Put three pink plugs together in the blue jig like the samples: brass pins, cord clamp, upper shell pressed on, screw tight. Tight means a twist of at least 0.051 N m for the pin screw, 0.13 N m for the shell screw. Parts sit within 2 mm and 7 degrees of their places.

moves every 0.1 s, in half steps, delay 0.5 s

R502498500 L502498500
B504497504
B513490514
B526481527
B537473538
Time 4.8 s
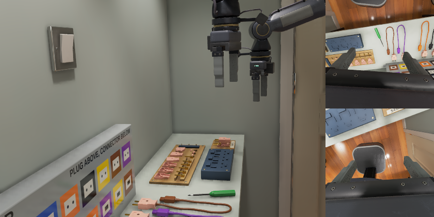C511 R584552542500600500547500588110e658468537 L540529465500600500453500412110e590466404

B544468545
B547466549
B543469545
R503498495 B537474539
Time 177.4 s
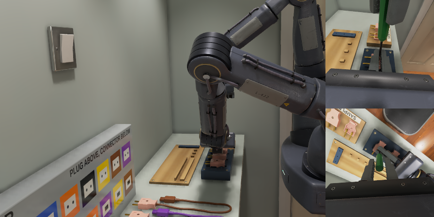C511 R548570542500600500559500419024e610465528 L548592544523539589597500475004e527511440

R502498500500386500500
R502498500500386500500
R502500500500386500500
R502500500498386500500
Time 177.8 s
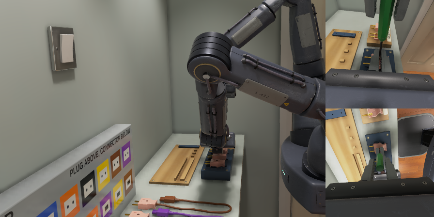C511 R548570542500600500600500490024e610464540 L548592544523539589597500475004e527511440

R502498500500384500500
R502498500500384500500
R502498500500386500500
R502500500500386500500
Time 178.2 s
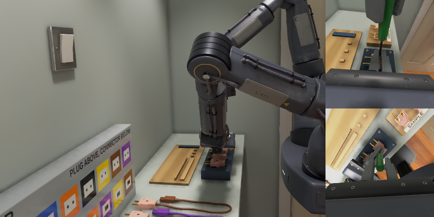C511 R548570542500600500574500567024e610464548 L548592544523539589597500475004e527511440

R502500500500386500500
R504500499500386500500e499502513
R502498500500384500500
R502498500500384500500
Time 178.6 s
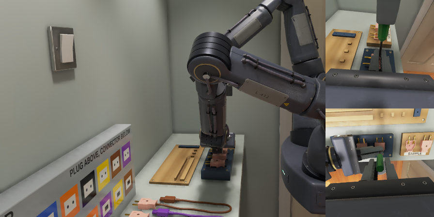C511 R548570542500600500499500600024e610465554 L548592544523539589597500475004e527511440

R502498500500386502500
R502500500500386502500
R502500500500386500500
R502500500500386500500
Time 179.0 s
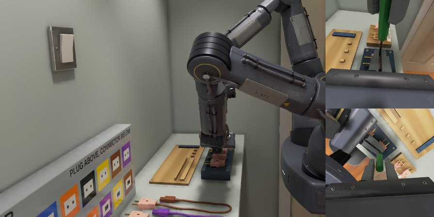C511 R548570542500600500425500566024e610466557 L548592544523539589597500475004e527511440

R502498500500386500500
R502498500500386500500
R502498498500384500500
R502500500500384500500
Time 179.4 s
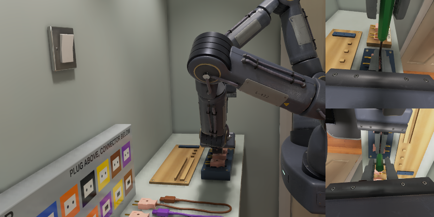C511 R548570542500600500401500489024e610467561 L548592544523539589597500475004e527511440

R502500500500394500476e497502507
R502500500500432500500
R502498498500474502500
hold
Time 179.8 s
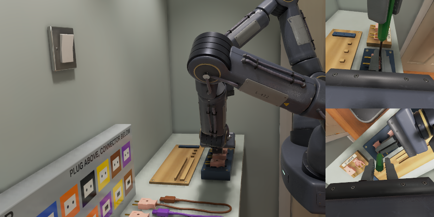C511 R548570542500600500442500418024e609468565 L548592544523539589597500475004e527511440

hold
hold
R502500500500508500500
R502502500500550500500
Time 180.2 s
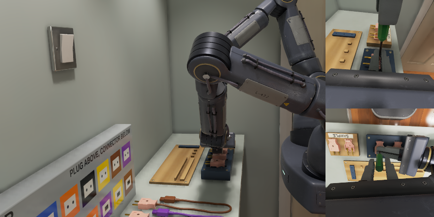C511 R548570542500600500490500401024e609468565 L548592544523539589597500475004e527511440

R502504500500596500500
R502504500500622500500
R502504500498626500500
R502504500498626500500 L502500498
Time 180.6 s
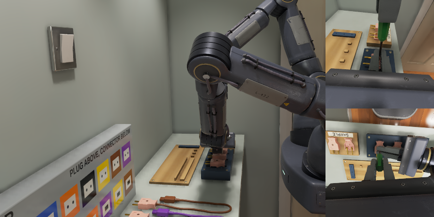C511 R548570542500600500488500401015e610468565 L549592544523539589597500475004e527511440

R502504500500626498500 L502498498
R502504498500626498500
R502504498500628500500
R504504499498626500500e499494476
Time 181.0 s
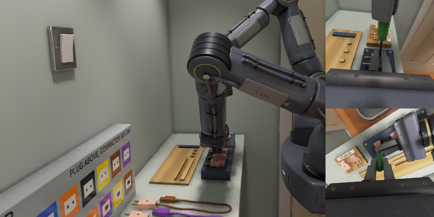C511 R548570542499600500422500437015e610467563 L549592544523539589597500475004e527511440

R502504500498626500500
R502504498500626500500
R502504498500626500500 L502498500
R502504500498626500500
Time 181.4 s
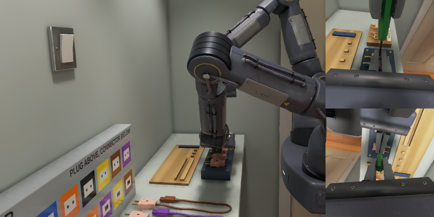C511 R548570542500600501402500521015e610466560 L548592544523540589597500475004e527510440

R502504500498624502500
R502504498500626502500
R502504498500624500500
R502504500498624500500
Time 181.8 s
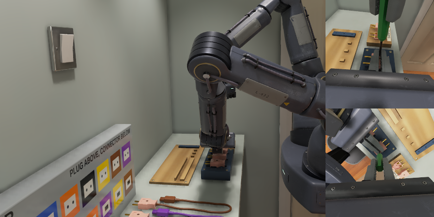C511 R548570542500600501457500590015e610465555 L548592544523540589597500475004e527510440

R502504500498624502500e500498463
R502504500500624502500
R502504498500628500500
R502504500500626500500
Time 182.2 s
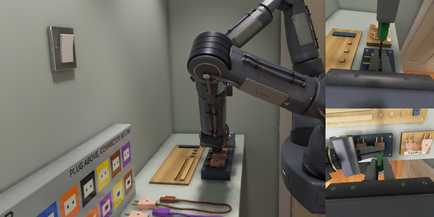C511 R548570542501600500543499590015e610464550 L548592544523540589597500475004e527510440

R502504500500628502500
R502504500500624502500
R502504500500628500500
R502504500500626500500
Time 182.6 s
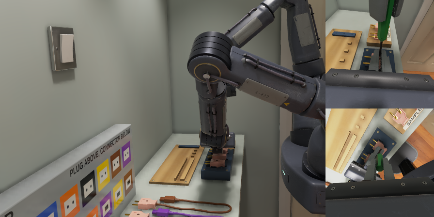C511 R548570542500600500597500524015e610464543 L548592544523540589597500475004e527510440

R502504500500626500500
R502504500500624500500
R502504500500618500500e483526405
R502504500502578502500
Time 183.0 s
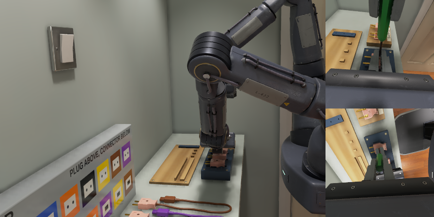C511 R548570542500600500579499438015e610464533 L548592544523540589597500475004e527510440

R502504498502530502500
R502504500
hold
R502504500500500500500
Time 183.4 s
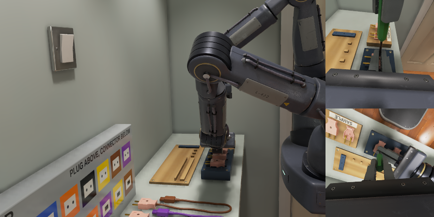C511 R548570542500600499502499400015e608467518 L548592544523540589597500475004e527510440

R502504500500492500500e493506487 L502500500
R502504500500484500510e492508481
R502504500500486500509 L502502500
hold
hold
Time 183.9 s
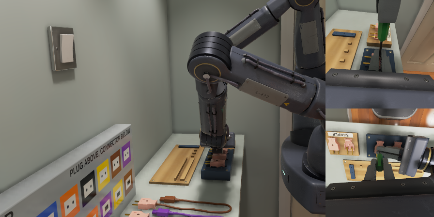C511 R548570542500600500489500401015e607468514 L548592544523540589597500475004e527510440

R502500502500492502500
R502496502500450502500
R504494499500406500500
R502494500500382500500
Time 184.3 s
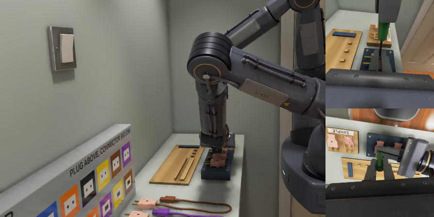C511 R548570542500600500498500400022e607469512 L548592544523539589597500475004e527511440

R502498500500380500500
R502498500500376500500
R502498500500376500500
R500498500500378500500
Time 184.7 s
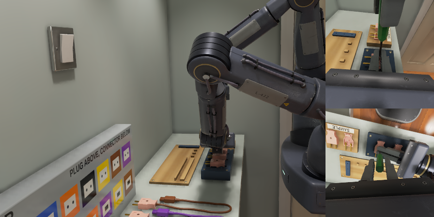C511 R548570542500600500522500402024e608467518 L548592544523539589597500475004e527511440

R502500502500380500500
R502500500500378500500
R502498500500378500500
R502498500500376500500
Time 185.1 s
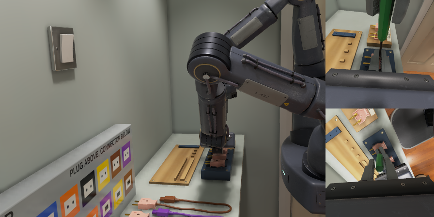C511 R548570542500600500590500456024e610464532 L548592544523539589597500475004e527511440

R502498500500378500500
R502500500500380500500e497504525
R502500500500380500500
R502500500500378500500
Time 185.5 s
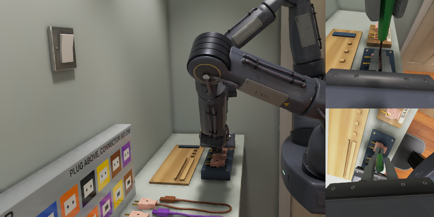C511 R548570542500600500591500542024e610464543 L548592544523539589597500475004e527511440

R502498500500378500500
R502498500500378500500
R502498500500378500500
R502500500500378500500
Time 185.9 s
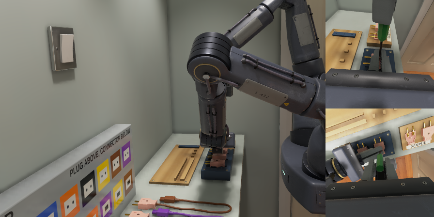C511 R548570542500600500524500597024e611464550 L548592544523539589597500475004e527511440

R502500500500380500500
R502500500500378502500e499502513
R502498500500376502500
R502498500500376500500
